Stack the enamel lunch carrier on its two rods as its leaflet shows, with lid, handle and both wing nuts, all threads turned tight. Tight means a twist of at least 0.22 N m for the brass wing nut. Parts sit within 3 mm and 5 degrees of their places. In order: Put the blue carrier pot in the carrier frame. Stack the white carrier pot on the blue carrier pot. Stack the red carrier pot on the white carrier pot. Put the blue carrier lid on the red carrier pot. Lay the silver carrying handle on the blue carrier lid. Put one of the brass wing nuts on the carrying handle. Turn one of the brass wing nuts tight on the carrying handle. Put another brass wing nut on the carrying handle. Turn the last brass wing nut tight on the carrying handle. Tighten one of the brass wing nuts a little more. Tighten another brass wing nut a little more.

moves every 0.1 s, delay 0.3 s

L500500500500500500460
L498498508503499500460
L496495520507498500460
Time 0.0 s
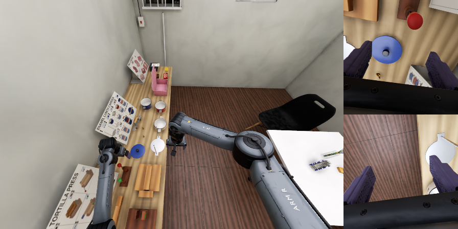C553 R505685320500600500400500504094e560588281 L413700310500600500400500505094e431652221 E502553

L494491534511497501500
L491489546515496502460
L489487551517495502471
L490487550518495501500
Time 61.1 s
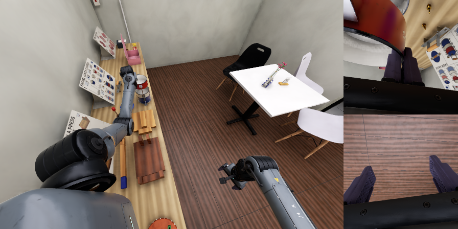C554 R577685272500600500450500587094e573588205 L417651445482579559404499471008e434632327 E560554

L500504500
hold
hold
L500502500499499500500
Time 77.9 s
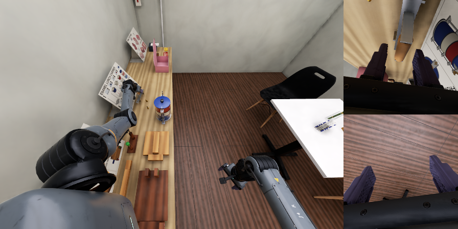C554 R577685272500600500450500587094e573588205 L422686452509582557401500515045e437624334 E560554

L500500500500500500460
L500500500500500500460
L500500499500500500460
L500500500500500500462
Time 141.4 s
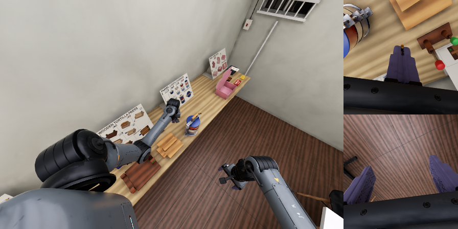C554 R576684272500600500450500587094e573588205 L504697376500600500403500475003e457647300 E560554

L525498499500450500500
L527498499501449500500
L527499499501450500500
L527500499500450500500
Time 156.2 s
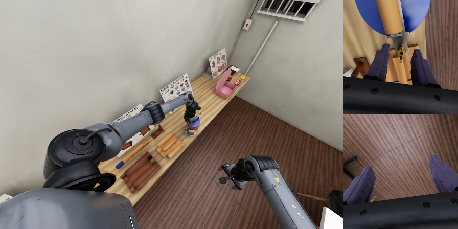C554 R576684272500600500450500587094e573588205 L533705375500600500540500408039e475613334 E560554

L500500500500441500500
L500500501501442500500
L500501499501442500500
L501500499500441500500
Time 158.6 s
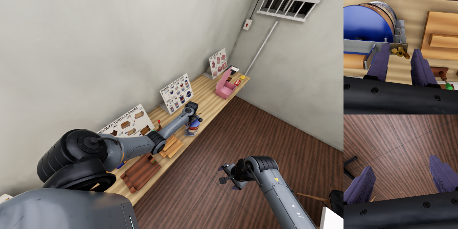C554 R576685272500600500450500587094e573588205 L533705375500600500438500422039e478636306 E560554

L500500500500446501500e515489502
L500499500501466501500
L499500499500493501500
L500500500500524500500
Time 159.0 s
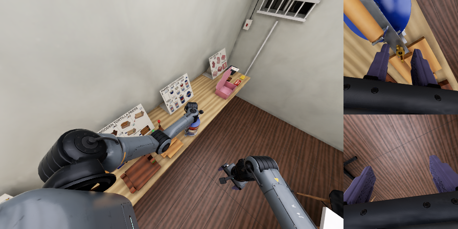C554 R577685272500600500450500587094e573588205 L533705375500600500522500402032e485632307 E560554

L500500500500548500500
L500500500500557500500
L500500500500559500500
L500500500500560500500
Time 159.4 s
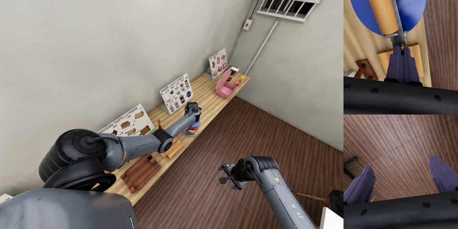C554 R576684272500600500450500587094e573588205 L533705375500600500516500401003e482633306 E560554

L500500500500559500500
L500500500500559500500
L500500500500559500500
L500500500500558500500
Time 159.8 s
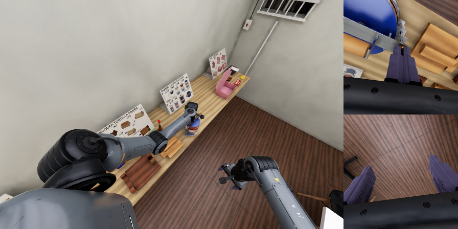C554 R576684272500600500450500587094e573588205 L533705375500600500433500426003e476637306 E560554

L500500500500558500500
L500500500500559500500
L500500500500558500500
L500500500500558501500e497492517
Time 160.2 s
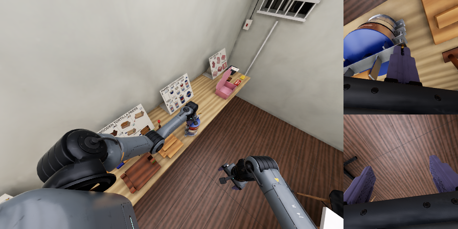C554 R576684272500600500450500587094e573588205 L533705375500600500400500496003e474637308 E560554

L500500500500558501500
L500500500500558500500
L500500500499558500500
L500500501499558500500
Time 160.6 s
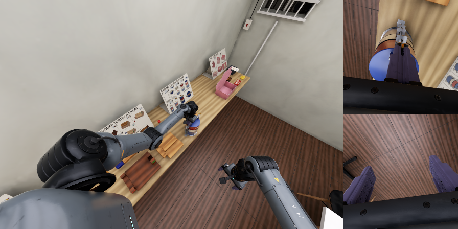C554 R576684272500600500450500587094e573588205 L533705375500600500434500576003e472635313 E560554

L500500501500559500500
L500500501500559500500
L500500501500558500500
L500500501501558500500
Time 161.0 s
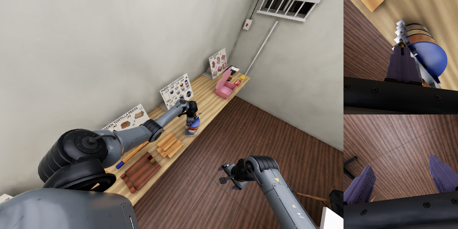C554 R576684272500600500450500587094e574588205 L533705375500600499518501598003e471629321 E560554

L500500501501558500500
L500500501500558500500
L500500501500558500500
L500500501500558500500
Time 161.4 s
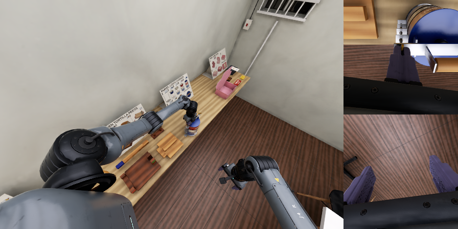C554 R577684272500600500451500587094e574588205 L533705375500600500588500547003e472622328 E560554

L500500501500558500536
L500500501501558500500
L500500501501554500500
L500500501500534500500
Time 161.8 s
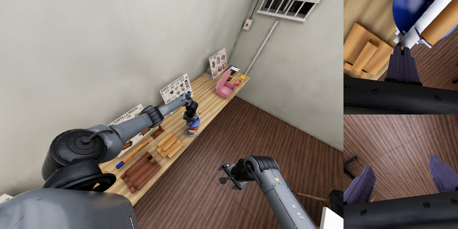C554 R577684272500600500450500587094e573588205 L533705375500600500592500460003e474617332 E560554

hold
hold
hold
hold
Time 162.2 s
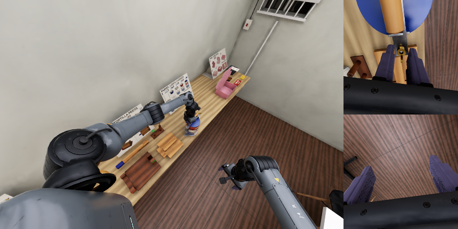C554 R576684272500600500450500587094e573588205 L533705375500600500540500408038e475613334 E560554

hold
L500500500500475500500e498506496
L500500500500451500500
L499501500500442500500
L501500500501441500500
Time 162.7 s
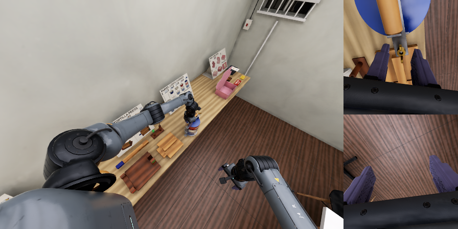C554 R577684272500600500451500587094e573588205 L533705375500600500545500411039e475613334 E560554

L500500500500442501500
L500500500500442500500
L501500500500441500500e496515490
L500501500500441500500
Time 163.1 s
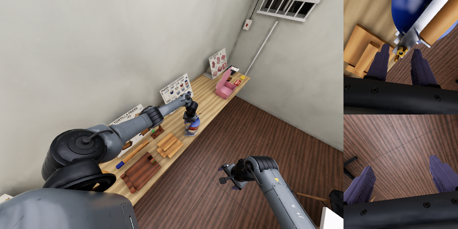C554 R576685272500600500450500587094e573588205 L533705375500600500598500478039e473617332 E560554

L500501499500442500500
L500499500501442500500
L500500500500442500500
L500501500500442500500
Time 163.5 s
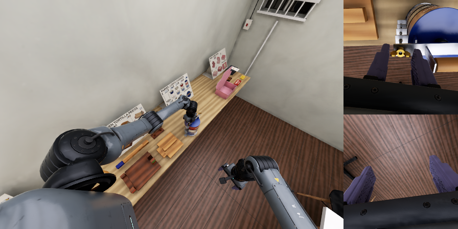C554 R576684272500600500450500587094e573588205 L533705375500600499578500563039e472623328 E560554

L500500500500442500500
L500500499500442500500
L500501499500442501500
L500500500500442501500
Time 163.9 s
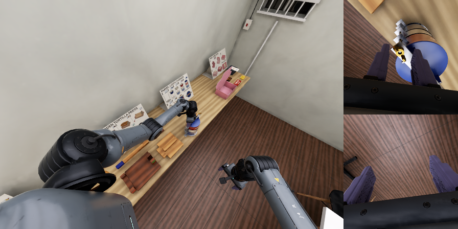C554 R577684272500600500451500587094e573588205 L533705375500600500500500600039e471629321 E560554

L501500500501442500500
L500500500501442500500
L500500500501442500500
L501500501501442500500
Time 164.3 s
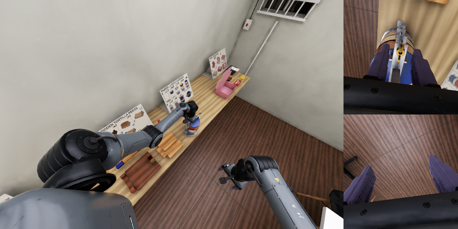C554 R577684272500600500450500587094e573588205 L533705375500600499422501562039e472635314 E560554

L500500500500442500500
L500500500500442500500
L500500500500442501500
L500500500500442501500
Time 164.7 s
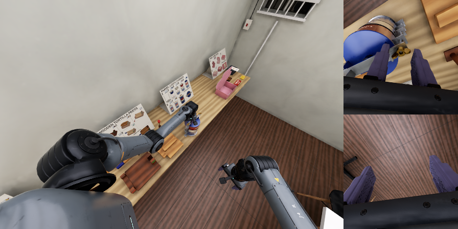C554 R577684272500600500450500587094e573588205 L533705375501600500406501466039e474637308 E560554

L500499501501442501500
L500500500501442501461
L501500500500442500500
L500500500500446500500
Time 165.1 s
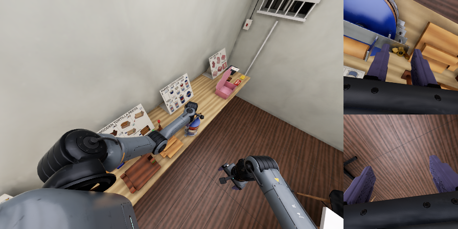C554 R577684272500600500451500587094e573588205 L533705375500600500457500410039e478636306 E560554

L500500500501467501500
L500500499500493501500
L499500500500523500500
L500500501500548500500
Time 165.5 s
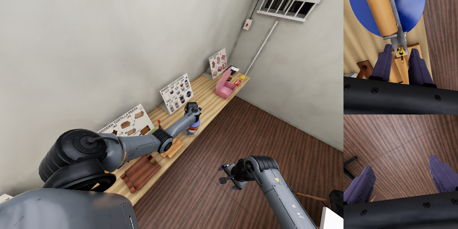C554 R577684272500600500450500587094e573588205 L533705375501600500537500407023e485632307 E560554

L500500501500558500500
L500500501500560500500
L499500501500560500500
L499500501500560500500
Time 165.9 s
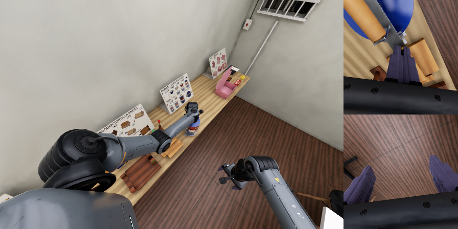C554 R576684272500600500450500587094e574588205 L533705375500600500483500401003e481634306 E560554

L500500501500560500500
L500500501500560500500
L500500501500560499500
L500500501500560499500
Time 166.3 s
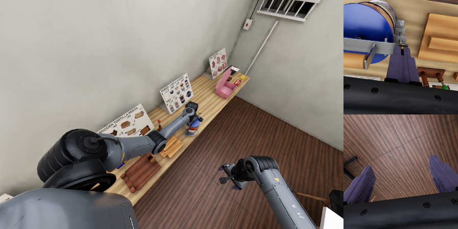C554 R576684272500600500450500587094e574588205 L533705375500600500412500452003e476637307 E560554

L500500501500560500500e493495513
L500500501500560500500
L500500501500560500500
L500500501500560500500
